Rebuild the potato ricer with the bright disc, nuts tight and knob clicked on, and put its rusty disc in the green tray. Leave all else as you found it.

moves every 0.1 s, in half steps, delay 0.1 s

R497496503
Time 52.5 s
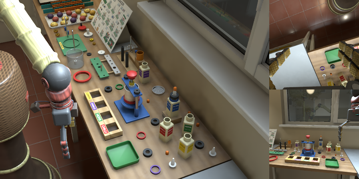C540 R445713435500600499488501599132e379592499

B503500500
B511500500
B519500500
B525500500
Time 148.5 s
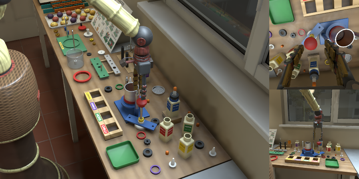C540 R509733529501600500479501598067e422604540

R485494533500538500500
R485496530500536500500
R485498530501536501500
R486498531501536501500
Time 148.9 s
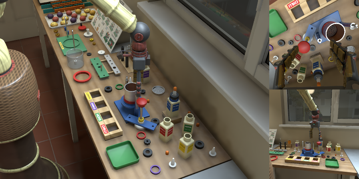C540 R506733536501600500507500600092e420602544

R483500531500536500500
R483502531500536500500
R486502531500536500500
R486504531500538500500
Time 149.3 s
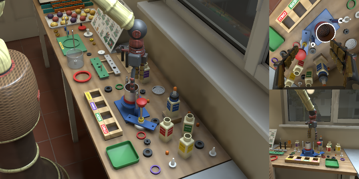C540 R504733543501600499534500594092e419601547

R485504530500538500500
R485504530501536499500
R486504531501536499500
R485506530501534501500
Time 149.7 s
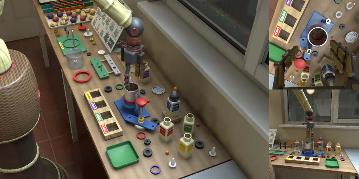C540 R501735550501600500560500580092e418600550

R488504524501528501500
R490502516500520500500
R493500507500510500500
hold
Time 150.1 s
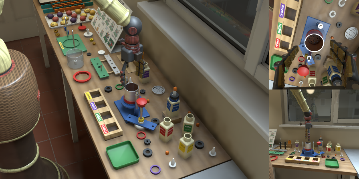C540 R499737554500600499572500570092e417600552

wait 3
R499496499
R500496497
hold
R497498497
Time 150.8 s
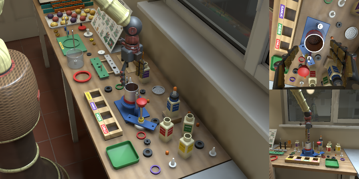C540 R499736554500600500572500570092e418600552

Re511500500
hold
R499498499
R497510500
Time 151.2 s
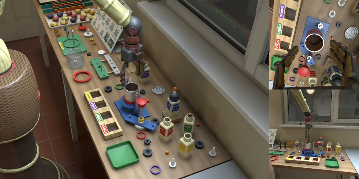C540 R499737554500600500572500570092e418600552

R497526500
R497554500
R499576499
R497588500
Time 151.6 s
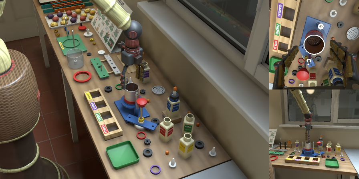C540 R499746554500600500572500570092e423607552

R499584499
R496562499
R496536499500500497478
R496512499
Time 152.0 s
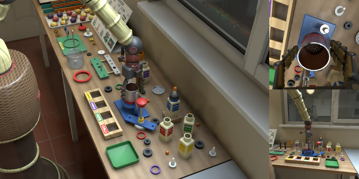C540 R500762554500600500572500570092e428615553

R496500499
hold
hold
hold
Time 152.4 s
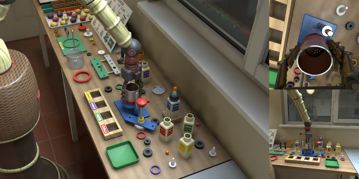C540 R499763554501600500572500570079e428615553

hold
hold
R499484499500500500490
R499466499
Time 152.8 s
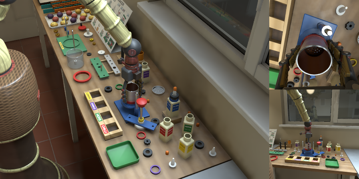C540 R499763554501600500572500570078e428615552

R499434499
R496408501
R492394506
R482396513501504501500
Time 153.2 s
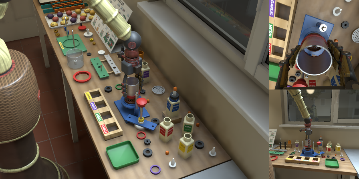C540 R499748554501600500572499570078e421604553

R462418533501508501500
R444448554499512501500
R430482566499514501500
R424506571501514501500
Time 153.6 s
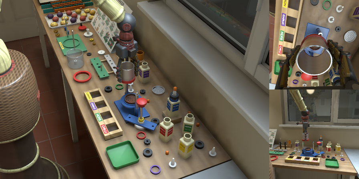C540 R490734563502600499576499565078e410593558

R422526572501514501500
R424536569501516501500
R427544566501516501500
R430552563501514501500
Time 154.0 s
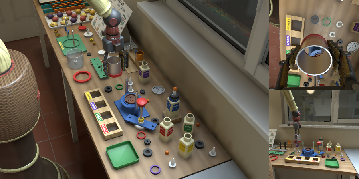C540 R474741579501600499583500555078e405593566

R433558560501512501500
R436562557501512499500
R438568552501512499500
R442572547503512500500
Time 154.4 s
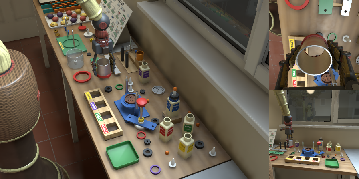C540 R460755592501600499588500547078e406598575

R454582541503510500500
R464588531503508500500
R479580516
R492566503
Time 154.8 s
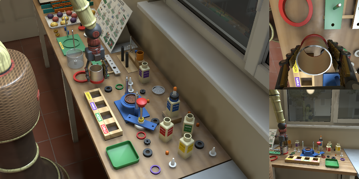C540 R450774601500600499591500541078e412610584

R497540497501500499500
R499520496500500500514
R501504499
hold
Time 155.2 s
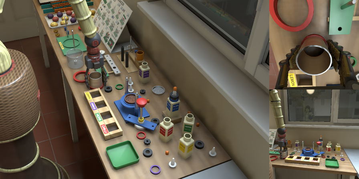C540 R450782601500600500591500541078e415615585

hold
hold
hold
hold
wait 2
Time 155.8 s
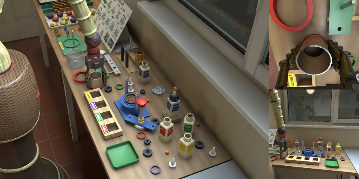C540 R450782601501600500591500541078e415615585

hold
R497496497
hold
hold
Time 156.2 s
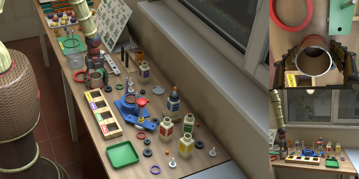C540 R450782601500600500591500541092e415616585

hold
R499484499
R499466499
R499436499
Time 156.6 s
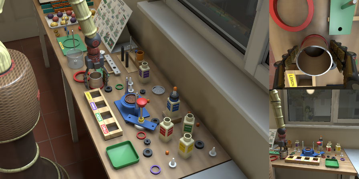C540 R450780601500600500591500541092e414613585

R497412497500498500490
R501398493
R508396489500500500500
R527402473
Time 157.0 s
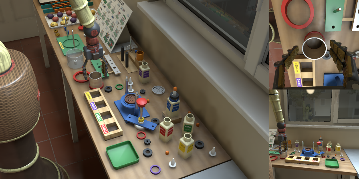C540 R451762600501600500591499541092e403598579

R545416454
R560432441
R569446433
R571458427
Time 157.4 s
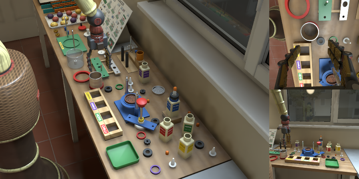C540 R461745591501600500591499541082e401591570

R571464427
R573472426
R574476424
R573484423
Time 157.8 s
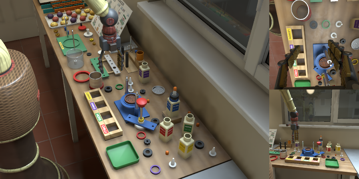C540 R478738575500600500591499541082e407593561

R576486423
R571494427
R566500436
R545506454
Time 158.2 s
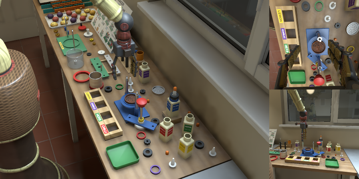C540 R494737559500600500591500541082e416599554

R525506471
R507504487
hold
hold
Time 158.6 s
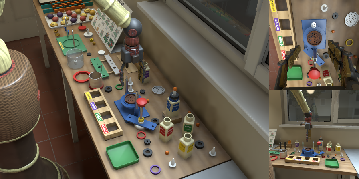C540 R499738553500600500591500541082e418601552

hold
hold
hold
R499510499
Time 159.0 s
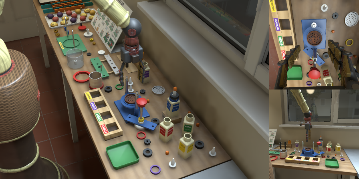C540 R499738554501600500591499541082e418601552

R499526499
R497552500
R500572500
R499584499
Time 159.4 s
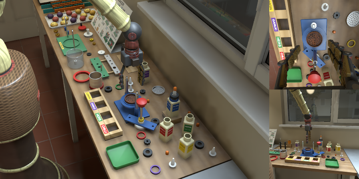C540 R499747554500600500591500541082e423607552

R499580499
R497560500
R497534500501500499478
R497512500
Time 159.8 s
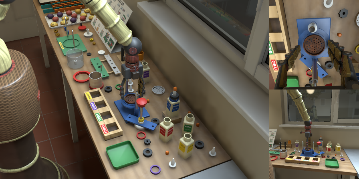C540 R500763554500600500591500541082e429616553

hold
hold
R499496499500498500500
hold
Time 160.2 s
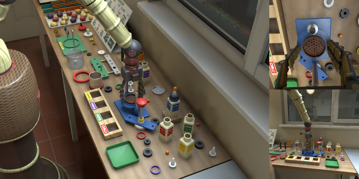C540 R499764554501600500591499541075e429616552

hold
hold
hold
R497486497
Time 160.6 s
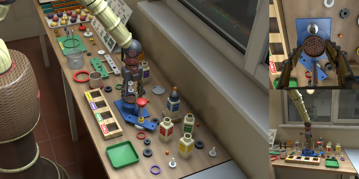C540 R500764554501600500591499542068e429616552

R497470497
R497440500
R497418500
R499402493500498500500
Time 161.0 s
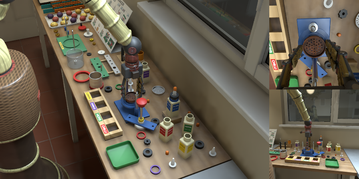C540 R499756554501600500591499542068e424609552

R494400483500496500500
R493406465500490500500
R491418444500484503500
R489444422500478503500
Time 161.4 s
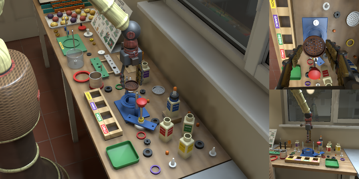C540 R498736549502600500588498547068e415598549

R489472405500474500500
R486498400500472500500
R486514400499472501500
R485528404497472500500
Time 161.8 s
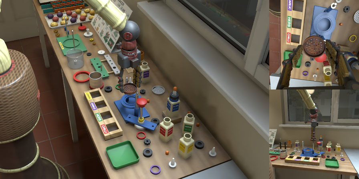C540 R496732529501600501577499563068e414597539

R485534407499474499500
R484542411499474499500
R485546412499474499500
R486550417497476500500
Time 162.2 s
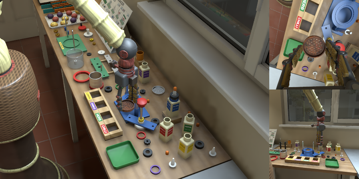C540 R493741508501600501563499578068e417603528

R488550418499476499500
R486554422499476499500
R487556425499478499500
R488556432497480500500
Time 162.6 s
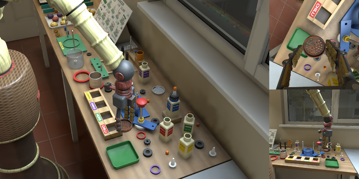C540 R491753490500600501548499588068e420613517

R490552442499482499500
R493538462499488499500
R494522480499494499500
R497506494
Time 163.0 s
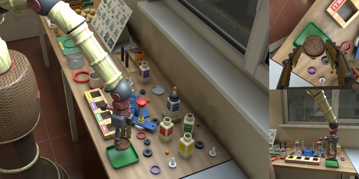C540 R489764478500600501537499593068e422620510

hold
R497496503
hold
hold
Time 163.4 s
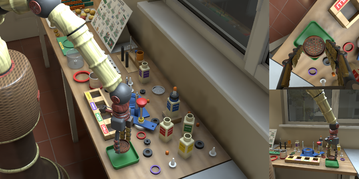C540 R489765478501600500537500593068e422620510

hold
R497496503
R497496506
hold
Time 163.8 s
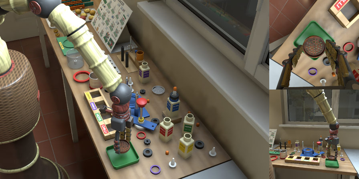C540 R489765478501600500537499593068e422620510

hold
hold
R499504499
R499514499
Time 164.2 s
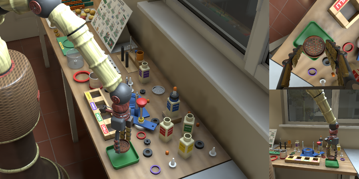C540 R490765478501600500537499593068e423621510

R499532499
R500546500
R500548500
R499540501
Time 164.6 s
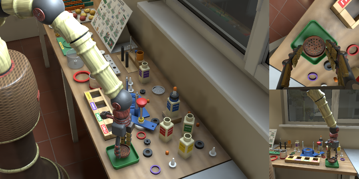C540 R490775478500600501537499593068e426628509

R497526500
R497512500499500499510
R499502501499498499508
hold
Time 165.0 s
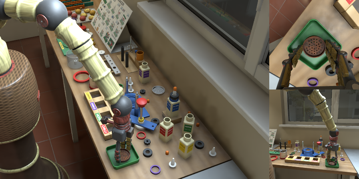C540 R490779477501600500536500593069e427631508

R497496503
hold
hold
hold
